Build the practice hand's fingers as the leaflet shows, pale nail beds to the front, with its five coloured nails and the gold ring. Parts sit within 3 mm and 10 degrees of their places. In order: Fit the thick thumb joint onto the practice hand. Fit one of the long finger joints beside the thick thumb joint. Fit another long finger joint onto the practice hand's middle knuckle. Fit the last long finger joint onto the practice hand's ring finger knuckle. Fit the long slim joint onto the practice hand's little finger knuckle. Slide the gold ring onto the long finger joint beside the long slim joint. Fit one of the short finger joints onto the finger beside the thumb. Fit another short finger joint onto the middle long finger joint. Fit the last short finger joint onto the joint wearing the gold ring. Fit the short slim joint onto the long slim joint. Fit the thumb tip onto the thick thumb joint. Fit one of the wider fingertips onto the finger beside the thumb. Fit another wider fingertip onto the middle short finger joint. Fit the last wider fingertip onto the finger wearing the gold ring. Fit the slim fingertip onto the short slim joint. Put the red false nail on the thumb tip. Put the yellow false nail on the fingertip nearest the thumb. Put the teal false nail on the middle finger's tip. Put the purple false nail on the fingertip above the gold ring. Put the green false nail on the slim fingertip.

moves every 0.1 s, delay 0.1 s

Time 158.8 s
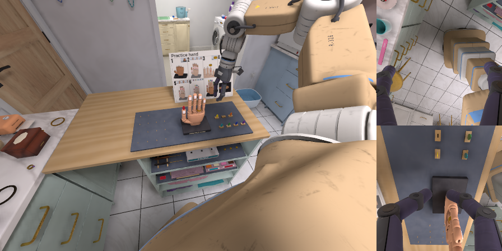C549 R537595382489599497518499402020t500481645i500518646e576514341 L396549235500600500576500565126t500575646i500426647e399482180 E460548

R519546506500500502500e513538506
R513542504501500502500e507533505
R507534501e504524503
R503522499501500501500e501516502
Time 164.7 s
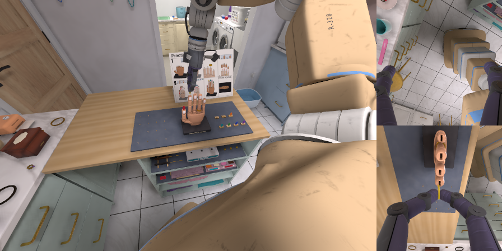C549 R501570365487599497519499402000t500492645i500506646e556497337 L396549235500600500576500565126t500575646i500426647e399482181 E460548

R501505497
R500505498
R500504499
R501504499
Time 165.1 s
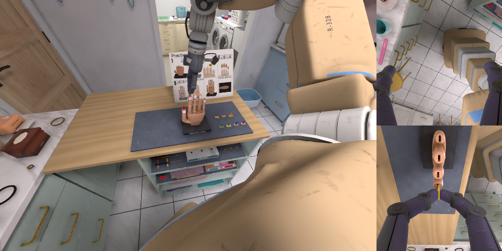C549 R500573365487599497519499402000t500492645i500506646e556499338 L396549235500600500576500565126t500575646i500426647e399482181 E460548

R501505499
R501504498
R500502498
hold
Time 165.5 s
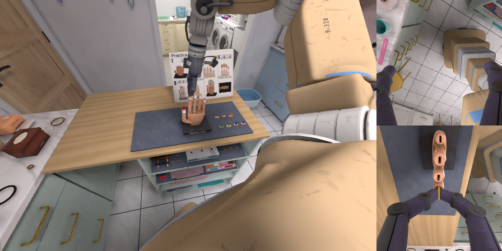C549 R501575365486599497519499402000t500492645i500506646e557500338 L396549235500600500576500565126t500575646i500426647e399482180 E460548

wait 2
Rt500506497i500491496
Rt500499500i500499500
R501499499t500498500i500502500
Rt500496500i500504500
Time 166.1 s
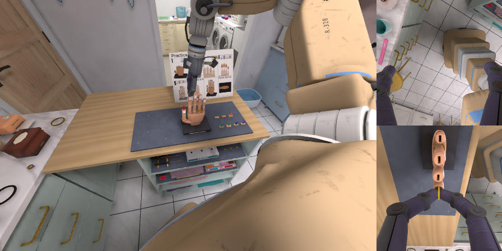C549 R500575365486599497519499402000t500491645i500507646e557500338 L396549235500600500576500565126t500575646i500426647e399482181 E460548

Rt500491500i500511500
Rt500490500i500511500
Rt500495500i500508500
hold
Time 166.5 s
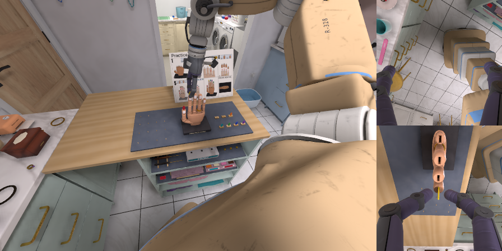C549 R501575365487599497519499402020t500481645i500517646e557500338 L396549235500600500576500565126t500575646i500426647e399482180 E460548

hold
R501498499t500500501
R501492499
R501484499
R503479498
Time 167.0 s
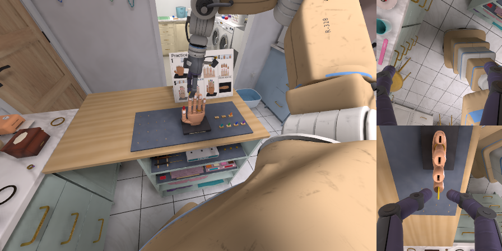C549 R501573365486599497519499402020t500481646i500518646e557498337 L396549235500600500576500565126t500575646i500426647e399482180 E460548

R508479498
R514485499
R521494499
R529506499
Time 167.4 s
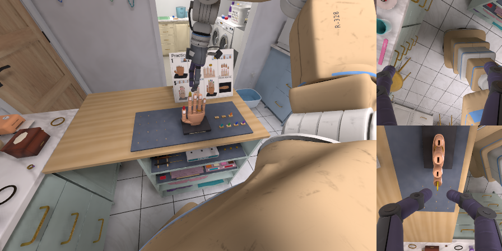C548 R505567365486599497519499402020t500481646i500518646e561496336 L396549235500600500576500565126t500575646i500426647e399482181 E460548

R538517499
R543527499
R543533499500499500500
R541537499e534526500
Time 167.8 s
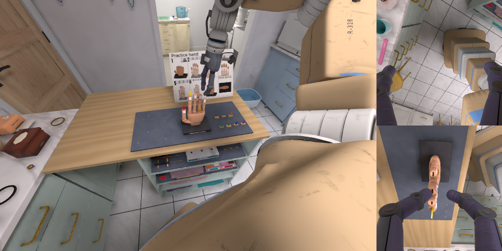C549 R520575365486599497519500402020t500481646i500518646e576505337 L396549235500600500576500565126t500575646i500426647e399482181 E460548

R538539499e531526498
R536542498e529533499
R534544498e526537499
R530545499e521539499
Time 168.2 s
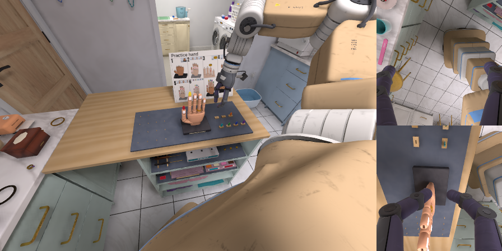C549 R536593365486599496519499402020t500481646i500518646e589518336 L396549235500600500576500565126t500575646i500426647e399482181 E460548

R526546499501499499500e517538498
R520543498e512532498
R512535498e506521499
R506523499e503511500
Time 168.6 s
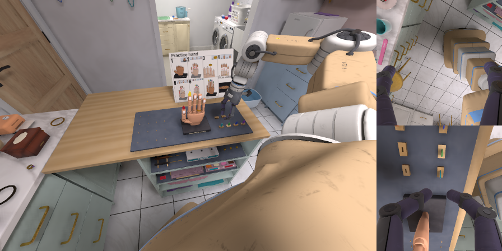C549 R545612365487599496521499402020t500481646i500518646e594532335 L396549235500600500576500565126t500575646i500426647e398482181 E460548

R502510499
hold
hold
hold
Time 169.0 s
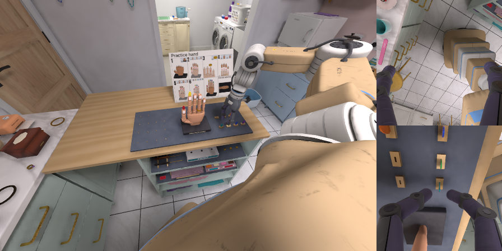C549 R546616365487599497520500402020t500481646i500518646e595533335 L396549235500600500576500565126t500575646i500426647e399482181 E460548

hold
hold
R499498499
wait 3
R498505498t500506500i500496501
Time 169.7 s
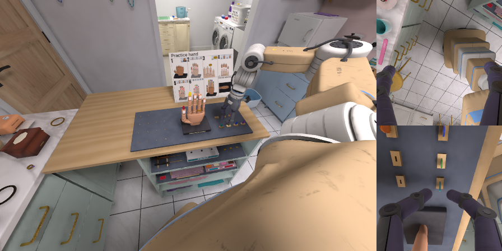C549 R546616366487599497520500402020t500481646i500518646e595533335 L396549235500600500576500565126t500575646i500426647e399482181 E460548

R496511497
R496514497t500506500i500495500
R496513498t500506500i500494500
R498509498t500506500i500494500e497505503
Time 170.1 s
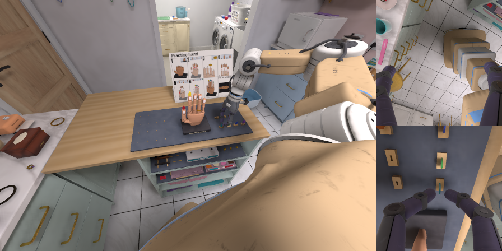C549 R545622365487599497520500402010t500488646i500514647e593533336 L396549235500600500576500565126t500575646i500426647e399482181 E460548

R499505498t500506500i500494500e500506502
Ri500494500
Rt500502499i500497499
Rt500506497i500491496
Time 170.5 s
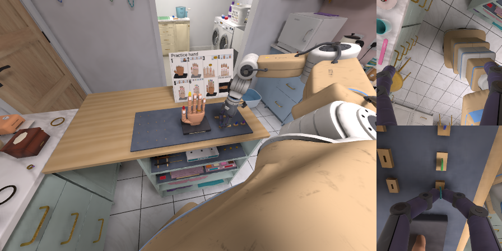C549 R544624365487599497520500402000t500493647i500509648e593535336 L396549235500600500576500565126t500575646i500426647e399482181 E460548

R500498499t500511494i500484491
R500494499t500513493i500481490
R500488499
R499478498500501500500
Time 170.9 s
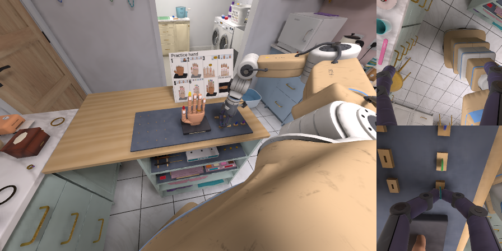C549 R544623365487599497520500402000t500495646i500508646e593535336 L396549235500600500576500565126t500575646i500426647e399482181 E460548

R497469498i500481490
R493459499
R488452499e491481504
R482448499e484469506
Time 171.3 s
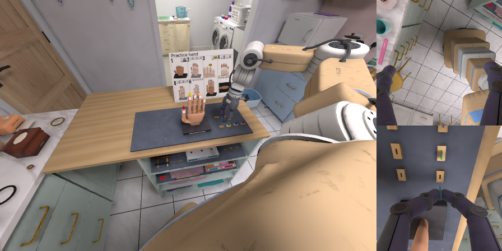C549 R542609365486599497519500402000t500495646i500508646e593530336 L396549235500600500576500565126t500575646i500426647e398482181 E460548

R479448500e480461505
R475449500e475457504
R472452500e472460503
R467453500e468462502
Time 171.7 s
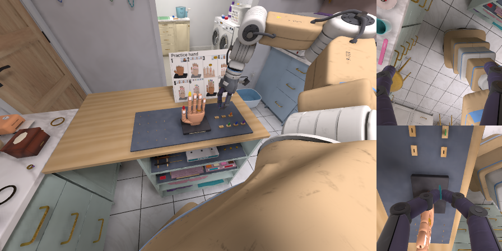C549 R533589365487599497519500402000t500495645i500508646e584514337 L396549235500600500576500565126t500575646i500426647e399481181 E460548

R465456500e464461499
R462460500500501500500e461464497
R460464500e458467495
R463475500
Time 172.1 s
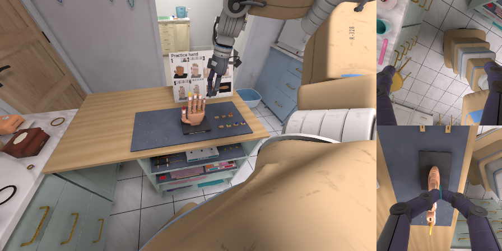C549 R518572366487599497519500402000t500495645i500508646e569500336 L396549235500600500576500565126t500575646i500426647e399482181 E460548

R469485500
R479497500
R488505500500500501500
R496506499
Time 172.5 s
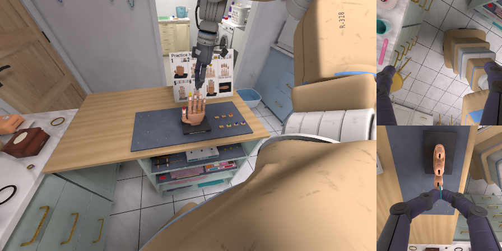C549 R507567366487599497519500402000t500495645i500508646e560497336 L396549235500600500576500565126t500575646i500426647e399482181 E460548

hold
hold
hold
R500499499
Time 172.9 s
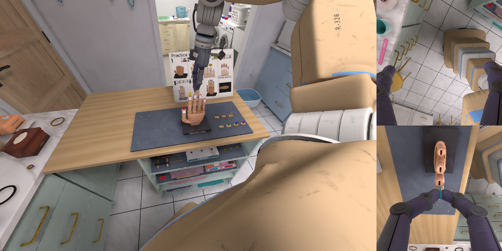C549 R506569366486599497519500402000t500495645i500508646e560497336 L396549235500600500576500565126t500575646i500426647e399482180 E460548

hold
R501500499500501500500
R501502498500502500500
R501504498500503500500
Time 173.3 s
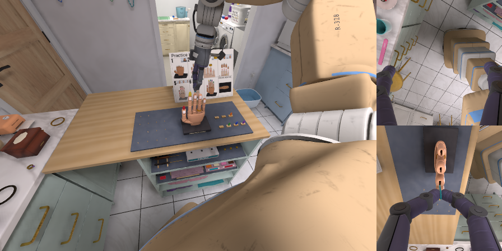C549 R506569366486599497517500402000t500495645i500508646e560498337 L396549235500600500576500565126t500575646i500426647e399482181 E460548

R500505499
R500505499
R500505499
R501504498
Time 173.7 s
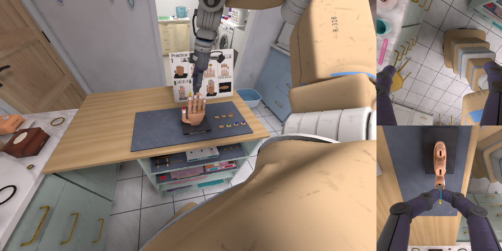C549 R506572367486599497516500401000t500495645i500508646e561499338 L396549235500600500576500565126t500575646i500426647e399482181 E460548

R501504498
R501504499
hold
hold
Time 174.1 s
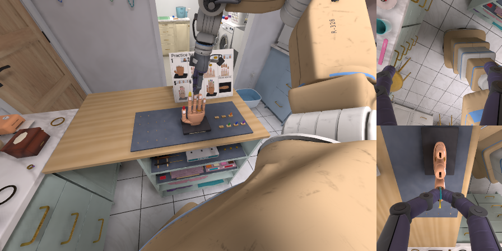C549 R506574367486599497516500401000t500495645i500508646e561500338 L396549235500600500576500565126t500575646i500426647e399482181 E460548

R500499498
hold
Rt500509496i500486494
R501499499t500502499i500496498
Rt500499500i500501500
Rt500497500i500503500
Rt500494500i500505500
Rt500487500i500511500
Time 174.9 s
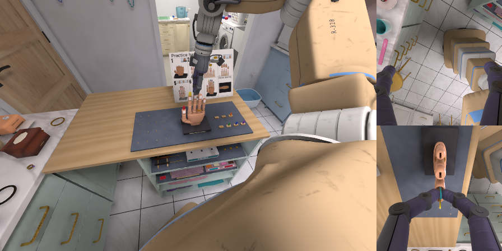C549 R506574367486599497515500401002t500492646i500510647e561500338 L396549235500600500576500565126t500575646i500426647e399482181 E460548

Rt500490500i500508500
Ri500504500
Rt500499500
hold
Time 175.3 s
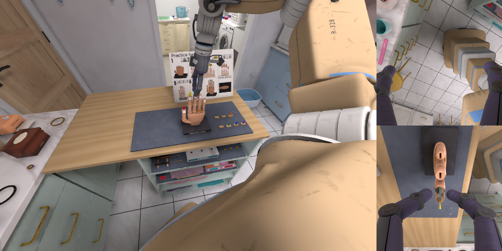C549 R506574367486599497515500401021t500481646i500518647e561500338 L396549235500600500576500565126t500575646i500426647e399482181 E460548

hold
R500497499
hold
hold
R501498498
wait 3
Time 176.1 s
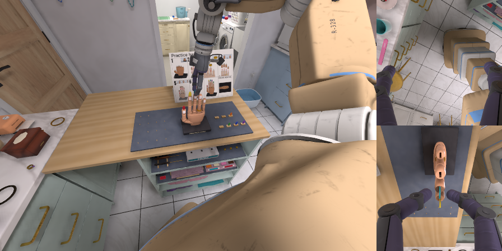C549 R506573366486599497516500401020t500481646i500518647e561500338 L396549235500600500576500565126t500575646i500426647e399482181 E460548

hold
hold
R501499498
hold
R501499499
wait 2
R500496498 L500496499
R500490498e498500505 L501490499e501491502
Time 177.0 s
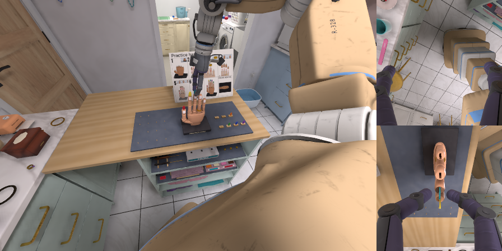C549 R506574367486599497515500401020t500481646i500518647e561500338 L396549235500600500576500565126t500575646i500426647e399481181 E460548

R500481499e498497508 L501482498e501482502
R501474499e497488506 L501475498e501476502
R501473498e496481502 L500473498e502476503
R500472498e496477500 L500473499e502476503
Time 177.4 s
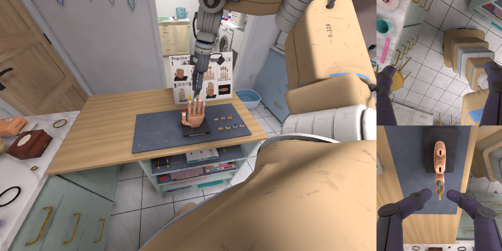C549 R506572367486599498515500401020t500481646i500518647e561502340 L396548235500600500576500565126t500575646i500426647e400480181 E460548

R500476498e497477500 L500476499e500478503
R500477499e497478500 L501478499e500478503
R500480499e498480501 L501480499e499479502
R500486499e499484502 L500486498e496484501
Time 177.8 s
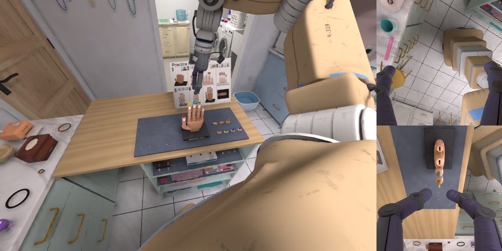C549 R506572367486599498516500401020t500481646i500518647e560503340 L396548236500600500576500565126t500575646i500426647e400480181 E460548

L500494498
hold
R501499498
hold
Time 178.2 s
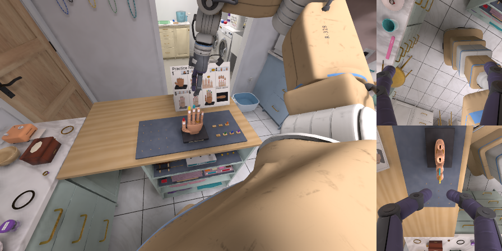C549 R506574367486599497515500401020t500481646i500518647e561505341 L396550236500600500576500565126t500575646i500426647e399482181 E460548

hold
R508502498e504499499
R516508499501500499500e513499497
R526515500e519501497
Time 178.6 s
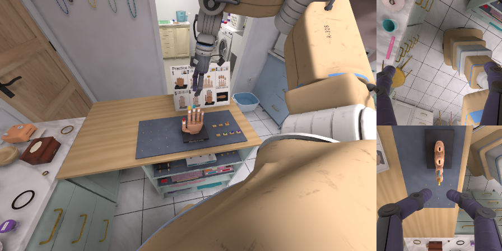C549 R509575367487599498516500401020t500481646i500518647e564504340 L396550236500600500576500565126t500575646i500426647e399482181 E460548

R534521501500500498500e523507498
R539526501500500497500e526513499
R541529501501500496500
R541529501501499496500
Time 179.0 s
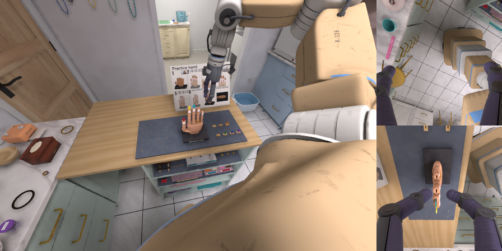C549 R524586368490600499516500401020t500481646i500518647e575509339 L396549236500600500576500565126t500575646i500426647e398482181 E460548

R540529501501499496500
R541530500501500496500
R541531500501500496500
R540531501501499496500
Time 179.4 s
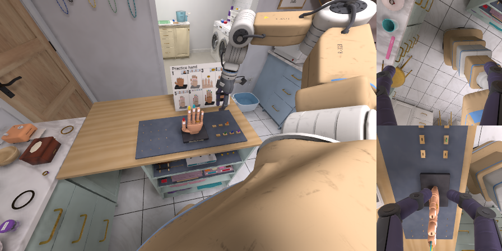C549 R541600369495600499516500401020t500481646i500518647e585518338 L395549236500600500576500565126t500575646i500426647e398482181 E460548

R539532501501499496500
R539533500501500496500e517526495
R538532500501500496500e517529494
R538533500501500496500e515529494
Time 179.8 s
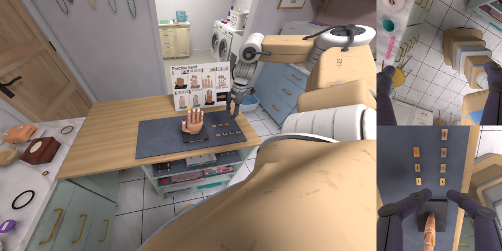C549 R557614370500600500517500401020t500481646i500518647e593529336 L395549236500600500576500565126t500575646i500426647e398482181 E460548

R537534500501499496500e513522493
R535535500502499496500e510516494
R530533500e507512496
R524530500501500498500e502510498
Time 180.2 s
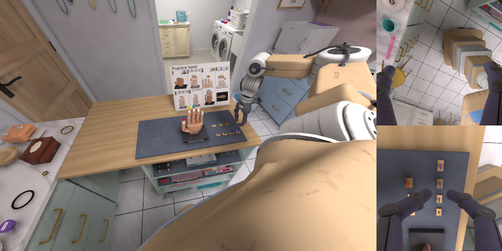C549 R571629371505600500518500402020t500481646i500518647e597537333 L395549236500600500576500565126t500575646i500426647e398481181 E460548

R515524500501500498500e499508501 Le501500502
R507514499
hold
hold
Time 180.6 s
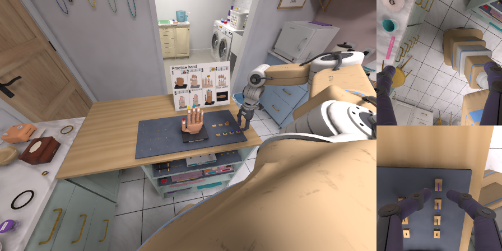C549 R575636371507600501518500402020t500481646i500518647e597539333 L395549236500600500576500565126t500575646i500426647e399481181 E460548

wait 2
R499498499
hold
R498498499
R499498499
